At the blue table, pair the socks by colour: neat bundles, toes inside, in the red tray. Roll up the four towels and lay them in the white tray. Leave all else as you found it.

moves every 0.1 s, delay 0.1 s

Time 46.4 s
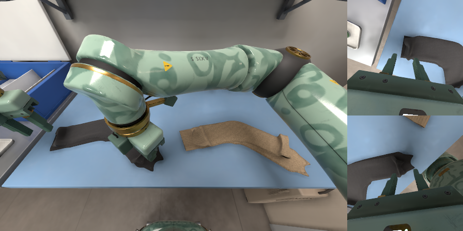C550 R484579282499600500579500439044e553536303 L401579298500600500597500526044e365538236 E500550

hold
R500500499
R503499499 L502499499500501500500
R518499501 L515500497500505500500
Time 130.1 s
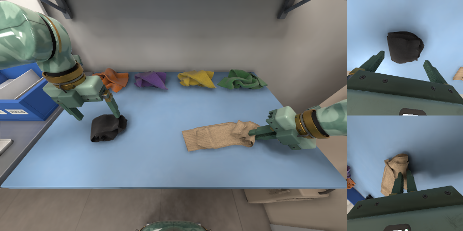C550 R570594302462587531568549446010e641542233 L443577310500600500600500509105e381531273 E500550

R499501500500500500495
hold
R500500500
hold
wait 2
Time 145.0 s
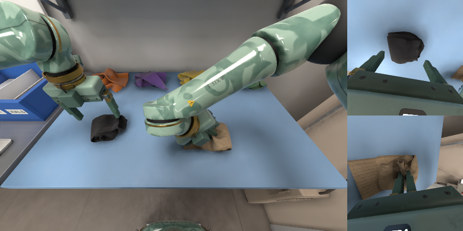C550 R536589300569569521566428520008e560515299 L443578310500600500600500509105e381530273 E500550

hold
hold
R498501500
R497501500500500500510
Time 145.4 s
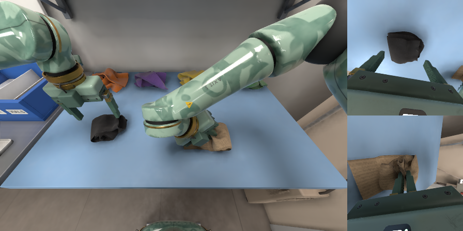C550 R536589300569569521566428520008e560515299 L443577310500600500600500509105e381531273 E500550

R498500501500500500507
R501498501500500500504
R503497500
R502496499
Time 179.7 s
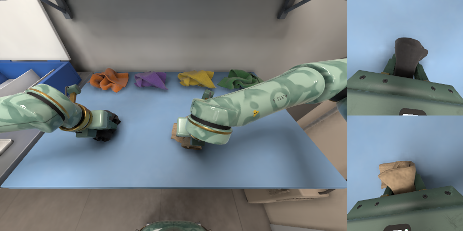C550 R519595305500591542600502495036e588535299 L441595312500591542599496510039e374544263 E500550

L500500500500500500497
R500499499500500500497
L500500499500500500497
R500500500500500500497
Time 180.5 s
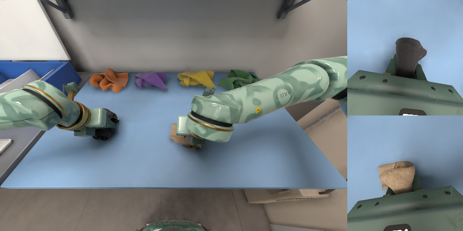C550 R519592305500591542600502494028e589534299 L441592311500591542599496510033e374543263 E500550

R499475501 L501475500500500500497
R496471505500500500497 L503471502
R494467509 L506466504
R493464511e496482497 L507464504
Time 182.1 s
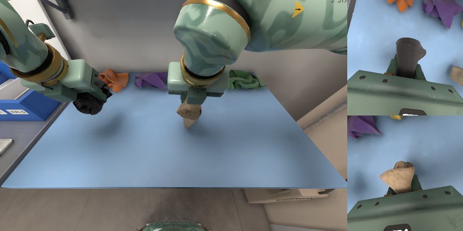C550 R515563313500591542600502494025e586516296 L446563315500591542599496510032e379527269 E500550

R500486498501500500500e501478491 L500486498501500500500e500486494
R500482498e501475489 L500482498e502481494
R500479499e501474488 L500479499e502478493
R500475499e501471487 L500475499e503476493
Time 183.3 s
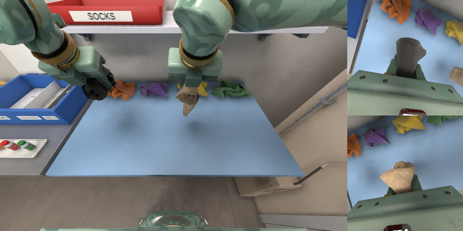C550 R515561326501591542600502494025e586509296 L446561328499590543599496510032e382526275 E500550

R500480500e499478492 L500480499e502480495
R500481499501500500500e500478492 L500480499e502480496
R500479499e499478492 L500479499e502479496
R500480499e499480493 L500481500e502480496
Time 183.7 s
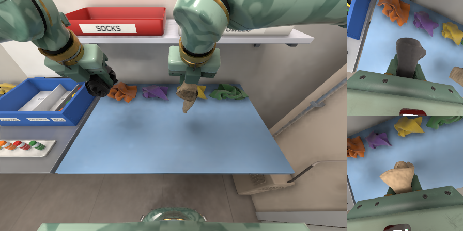C550 R514562330500590543600502494025e585509296 L446562332499590543599496510032e382526277 E500550

R500483499e499482494 L500482500e502482496
R500484500e499483495 L500484500e502484497
R500481500e499480494 L500480499e502481497
R500479499e499478493 L501479499e502479496
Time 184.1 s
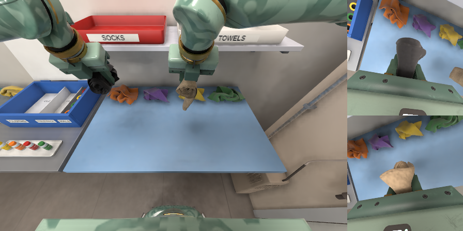C550 R514562333501590543600502494025e585508297 L446562335499590543599496510032e383526279 E500550

R500481499e499480494 L501481499e502481497
R501481500e499480494 L500481500e502481497
R500480500e499479494 L500480500e502480497
R500481499e499479495 L500481499e502480497
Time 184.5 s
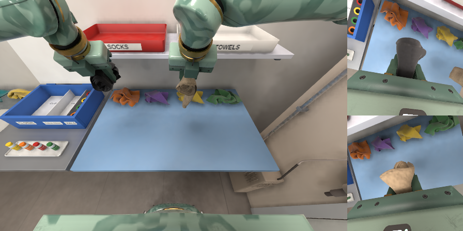C550 R515562336500590543600502494025e584508297 L446562339499590543599496510032e384526280 E500550

R500479499e499478494 L500479499e502479497
R500480500e499479495 L500480500e502480497
R500478500e499477494 L500479500e502478497
R501478500e498476494 L500478500e502478497
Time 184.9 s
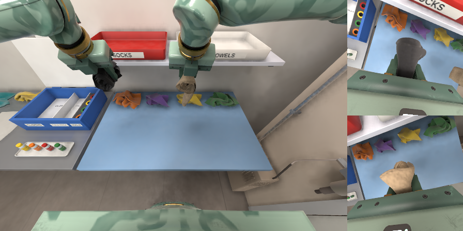C550 R514563340500590543600502494025e584508298 L446563342499590543599496510032e385526282 E500550

R501479500e499477495 L500478499500500500500e502478497
R500478500499500500500e498477495 L500478499e502478498
R500479500e498477495 L500479500e502478498
R500481500e498478496 L500481500e502480498
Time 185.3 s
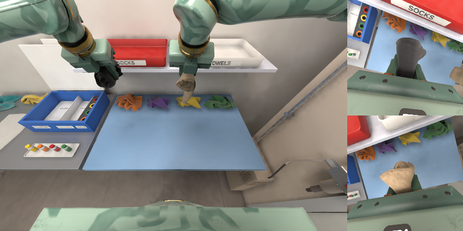C550 R514563343500591542600502494025e583507299 L446563345499590543599496510032e386526284 E500550

R500484499e499479497 L500484500e501481498
R500488499e499483498 L500488500500500500500e501485499
R500493500e499489498 L500493500e501491500
R500497500e499495498
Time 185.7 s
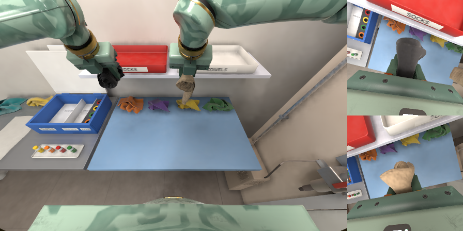C550 R515566345501591542600502494025e582507300 L446566347499590543599496510032e386527285 E500550

hold
hold
hold
hold
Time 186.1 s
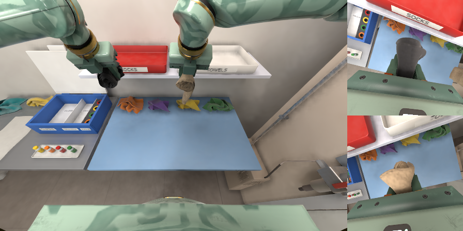C550 R514565345501591542600502494025e582505299 L446565347499590543599496510032e386526285 E500550

hold
L500499500499500500500 B502504500
R500499500 B506512500
B511523500
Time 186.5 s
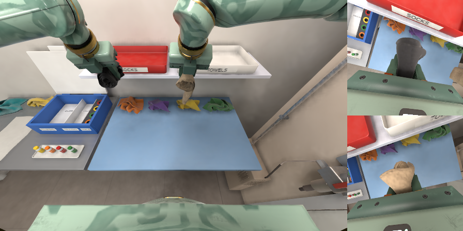C550 R514565345500591542600502494025e582505299 L445565347499591542599496510032e386526285 E500550

B515533500
L496500501 B519541500
B522547500
B524551500
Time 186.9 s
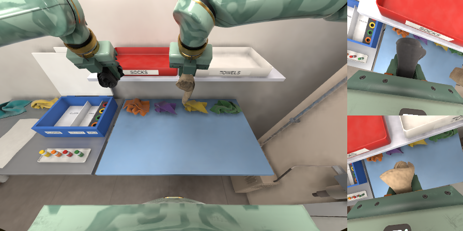C550 R514565345500591542600502494025e585506298 L446565347499591542599496510032e389526284 E500550

B525552500
B524549500
B522545500
B518538500
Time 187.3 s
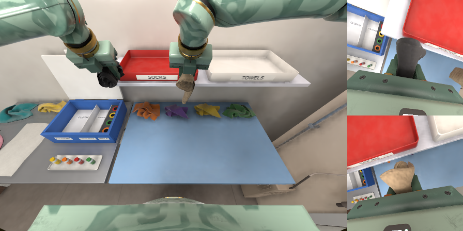C550 R515565345501591542600502494025e585505298 L446565347499591542599496510032e390526283 E500550

B514529500
B509519500
hold
hold
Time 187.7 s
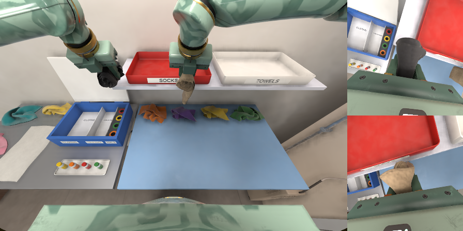C550 R515565345501591542600502494025e583505299 L446565347500591542599496510032e387526285 E500550

hold
hold
hold
hold
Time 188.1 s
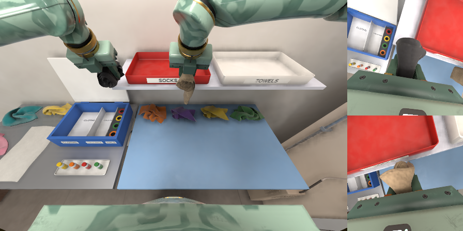C550 R514565345500591542600502494025e582505299 L446565347499591542599496510032e386526285 E500550

hold
hold
hold
hold
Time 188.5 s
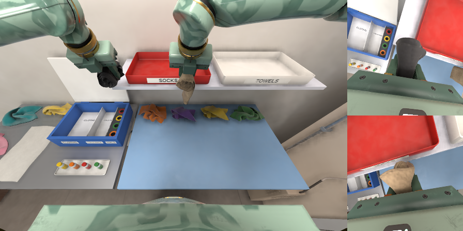C550 R514565345501591542600502494025e582505299 L446565347499591542599496510032e386526285 E500550

hold
hold
hold
hold
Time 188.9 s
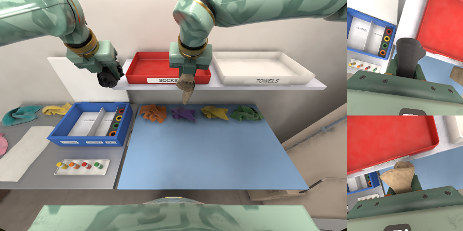C550 R514565345501591542600502494025e582505299 L446565347499591542599496510032e387526285 E500550

R500484502 L506495503
R500469505 L512490507
R501462507 L515487509
R501462507 L515488509
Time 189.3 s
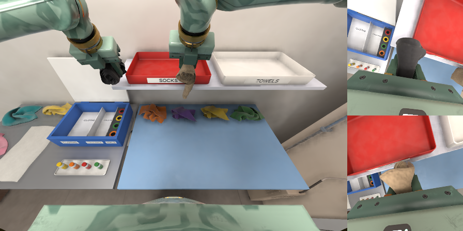C550 R514557346501591542600502494025e582503298 L449563349499591542599496510032e389524287 E500550

R500462506500500501500 L514488509501500499500
R500465509 L514488510
R499479522 L514493520
R498494536 L514498532
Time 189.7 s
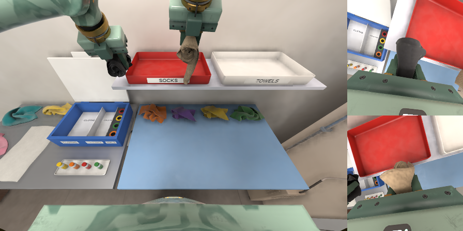C550 R515542351500591542600503494025e579497294 L455558354500591542599496510032e395521291 E500550

R498503544 L514502539500501500500
R497504546501501500500 L514501541
R497503545 L514501539501501501500
R497502542 L514500536502502501500
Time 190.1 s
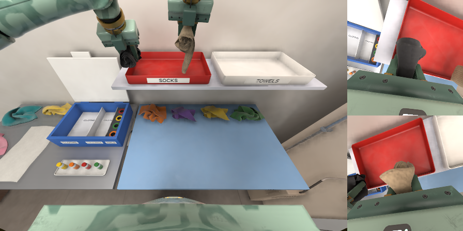C550 R513543369500591541600503494025e569500298 L461558370500591541600496509032e406522299 E500550

R498503539 L513500534
R498503536 L512500531501501500500
R498502529 L509500525
R499501515 L504500513
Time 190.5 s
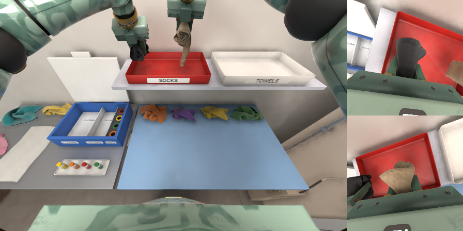C550 R512544385500591541600503494025e553509302 L466559384500591541600497507032e421524305 E500550

hold
hold
L501499499
hold
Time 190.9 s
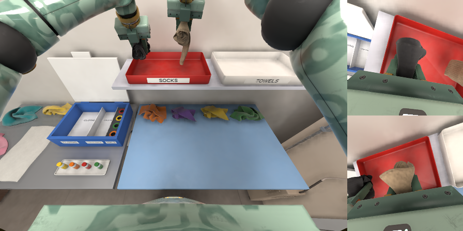C550 R512544387500591542600503494025e547512303 L466559386500591542600497507032e424525307 E500550

hold
hold
hold
L502515500
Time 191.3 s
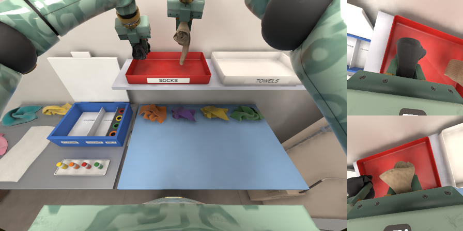C550 R512544387500591542600503494025e547512303 L467559386500591542600497507032e424525307 E500550

L505531501
L506538501501501501500
L506535501
L504522500
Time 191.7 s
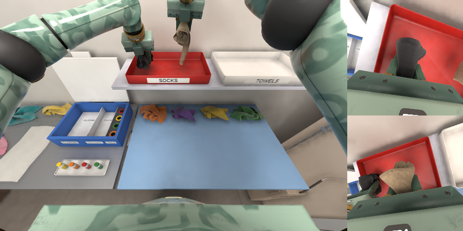C550 R512544387500591542600503494025e547512303 L469572387500590543600498506032e424530307 E500550

hold
hold
hold
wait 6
L500502500
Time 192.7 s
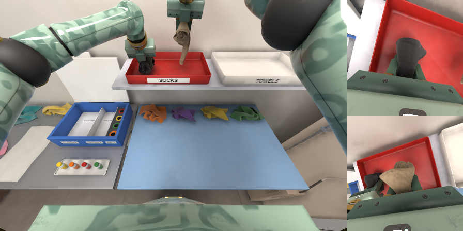C550 R512544387500591542600503494025e547512303 L469575387500590543600497506032e424533308 E500550

L500504500
L500506499
L499506499500499500500
L499506499
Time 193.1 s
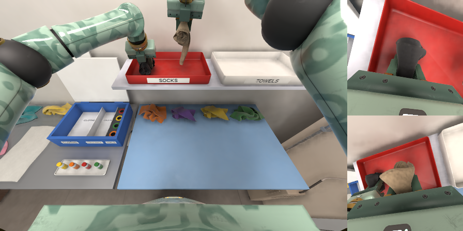C550 R512544387500591542600503494025e547512303 L469577387500590543600497506032e423534308 E500550

L500505499499500499500
L500505499
L500505500
L500498499
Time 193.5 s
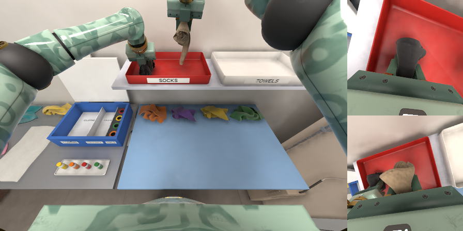C550 R512544387500591542600503494025e547512303 L469579387500591542600497507032e423535308 E500550

hold
hold
L500500500
hold
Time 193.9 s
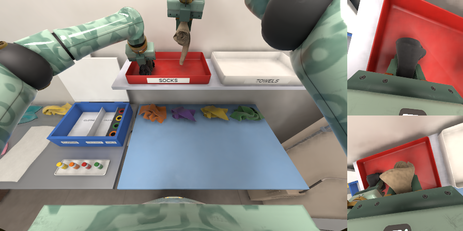C550 R512544387500591542600503494025e547512303 L469579387500591542600497507032e423535308 E500550

hold
L501499500500500500515
hold
L500499499
hold
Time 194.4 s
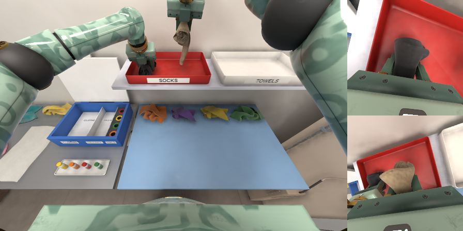C550 R512544387500591542600503494025e547512303 L469579387500591542600497507047e424535308 E500550

L500499499501500500515
hold
L500499500500500500515
hold
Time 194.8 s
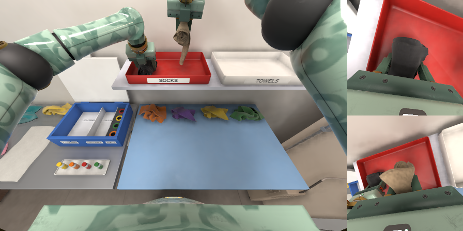C550 R512544387500591542600503494025e547512303 L469579387500590543600497507062e423535308 E500550

L500499499500500500515
hold
L500496498
L500484492
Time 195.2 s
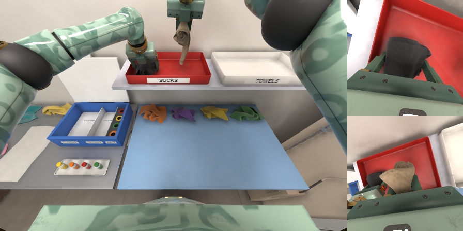C550 R512544387500591542600503494025e547512303 L469579387500590543600497507092e423535308 E500550

L500471485
L500464482
L498464481500500500492
L487474477
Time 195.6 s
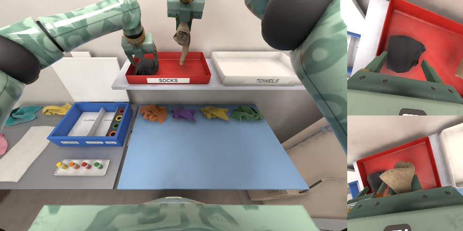C550 R512544387500591542600503494025e547512303 L469571383500590543600497507092e420530306 E500550

L475484473499500500492
L468490471
L467491470499500500492
L468491470
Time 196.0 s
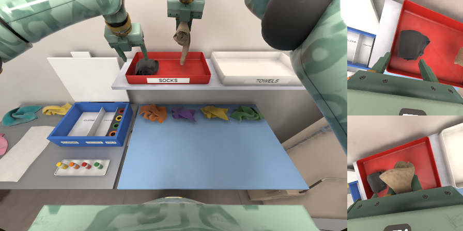C550 R512544387500591542600503494025e547512303 L461560372500590543600496507076e408525301 E500550

L469490471499500501492
L469490471
L470491473
L481495482
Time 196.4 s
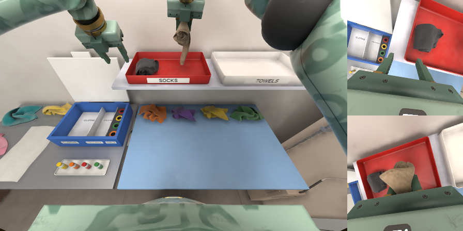C550 R512544387500591542600503494025e547512303 L449557361500590543600497506060e394524291 E500550

L493498493
hold
hold
hold
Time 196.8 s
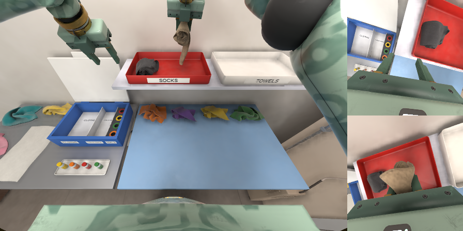C550 R512544387500591542600503494025e547512303 L443555356500591543600497506060e389523287 E500550

hold
L499499498
hold
hold
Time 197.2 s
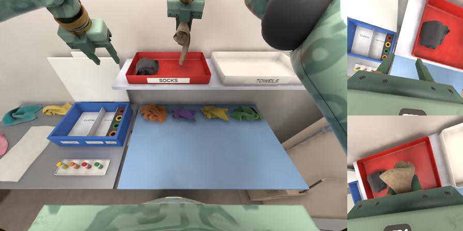C550 R512544387500591542600503494025e547512303 L442555356500591542600497506060e390523287 E500550

hold
hold
R496511497
R492522495499501500500
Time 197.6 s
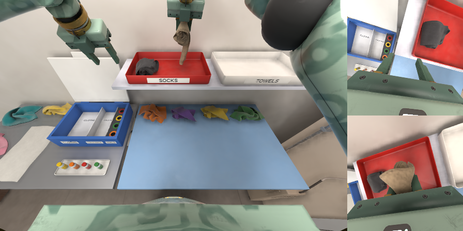C550 R512544387500591542600503494025e547512303 L442555355500591542600497506060e389523287 E500550

R490527494
R492527495499501500500
R502527495499500495500
R515526496499500489500
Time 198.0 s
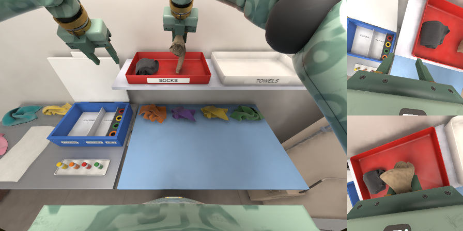C550 R508555385501591541600503492025e550514305 L442555355500591542600497506060e389523287 E500550

R520526497499500486500
R520525497498501486500
R516519497498501486500
R511513498499501486500
